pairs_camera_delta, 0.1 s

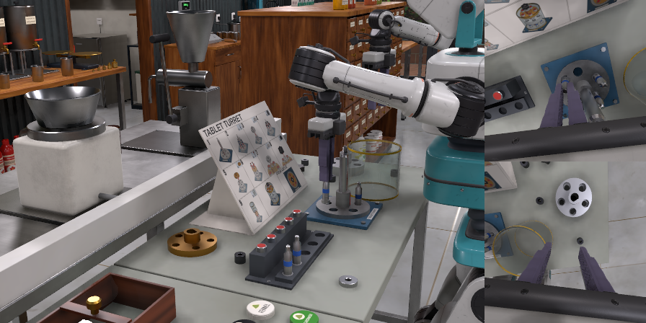R 426 -182 1833, 2 96 29, 66 -23 71, 54. L 226 39 1576, 1 96 28, 59 -23 77, 9. Base. Camera 614, -2 -96 -29

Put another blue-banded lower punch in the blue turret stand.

R: position x=+0 y=+0 z=+0 rotation rx=-0.1 ry=+0.0 rz=+0.0 | L: position x=+9 y=-4 z=+31 rotation rx=+0.7 ry=+0.7 rz=+0.0 grip=-9 | base forward=+0 left=+0 turn_left=+0.0
